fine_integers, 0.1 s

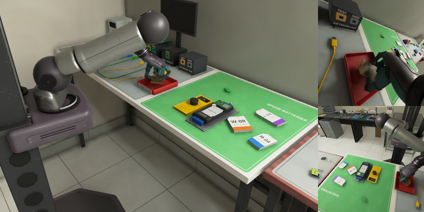R 522 124 36, 0 0 -100, 80 -60 0, 29, tips 16 17 111, 17 77 112, 6 45 63, -10 43 56, -22 42 51. Camera -61 -857 572, 44 74 -51, 85 -52 0
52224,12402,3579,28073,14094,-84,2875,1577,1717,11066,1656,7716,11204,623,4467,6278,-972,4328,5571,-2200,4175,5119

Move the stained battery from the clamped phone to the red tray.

52215,12445,1505,28079,14064,-74,1369,1765,4312,10267,1968,5112,10022,622,4419,6340,-984,4267,5591,-2142,4097,5138
